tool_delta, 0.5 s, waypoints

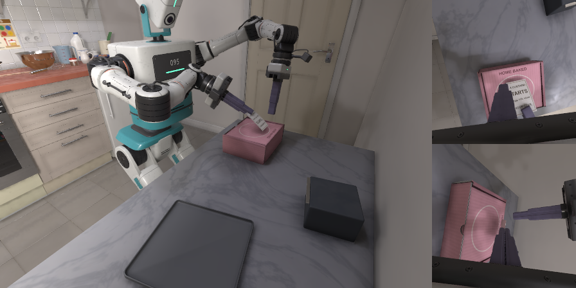R 123 301 761, 83 49 -29, 42 -87 -27, 0. L 209 299 764, -12 98 -18, -53 -21 -82, 0. Base. Camera 1242, 0 50 87, 100 1 0

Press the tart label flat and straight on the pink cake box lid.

R498479509500500500499 L500515519 B500500500
